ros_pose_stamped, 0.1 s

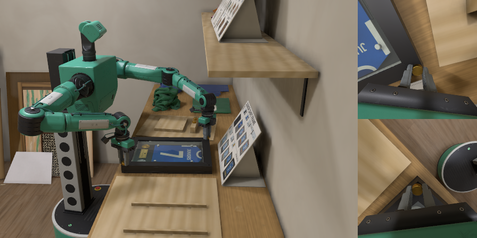R 382 -424 54, 0 1 -100, -90 44 0, 23. L 730 -60 55, 0 0 -100, 43 90 0, 23. Base. Camera 926 -1792 831, -19 91 -36, 98 20 -1
right_pose: {position: {x: 0.3822, y: -0.4241, z: 0.0536}, orientation: {x: -0.531, y: 0.848, z: 0.002, w: 0.002}}
right_gripper: {position: 0.0233}
left_pose: {position: {x: 0.7301, y: -0.0604, z: 0.0547}, orientation: {x: 0.221, y: 0.975, z: -0.001, w: 0.001}}
left_gripper: {position: 0.0233}
base: {forward: 0.0000, left: 0.0000, turn_left: 0.000}

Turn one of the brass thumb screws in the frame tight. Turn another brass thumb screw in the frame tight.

right_pose: {position: {x: 0.3826, y: -0.4237, z: 0.0535}, orientation: {x: -0.489, y: 0.872, z: 0.003, w: 0.002}}
right_gripper: {position: 0.0003}
left_pose: {position: {x: 0.7301, y: -0.0599, z: 0.0545}, orientation: {x: 0.227, y: 0.974, z: -0.001, w: 0.000}}
left_gripper: {position: 0.0000}
base: {forward: -0.0001, left: 0.0001, turn_left: 0.000}
